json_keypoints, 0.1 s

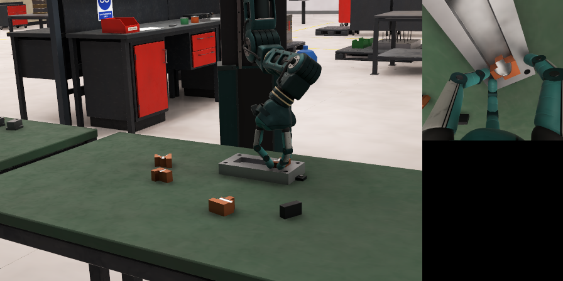R 361 24 46, 0 1 -100, 0 100 1, 49, tips 0 -15 153, 61 35 153, -13 7 152. Base. Camera 1776 -118 497, -96 -1 -26, 0 100 -4
{"arm": {"points": [360.8, 22.7, 165.9, 360.8, -10.9, 45.6, 361.0, 58.5, 46.3], "thumb": [0.0, -14.6, 152.8], "index": [60.5, 35.0, 152.6], "middle": [-12.5, 7.2, 152.5]}, "base": [0.0, 0.0, 0.000]}

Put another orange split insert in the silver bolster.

{"arm": {"points": [361.0, 22.3, 168.9, 360.9, -10.7, 48.6, 361.1, 57.5, 49.2], "thumb": [0.0, -13.9, 152.8], "index": [60.4, 35.2, 153.1], "middle": [-11.9, 7.0, 152.2]}}
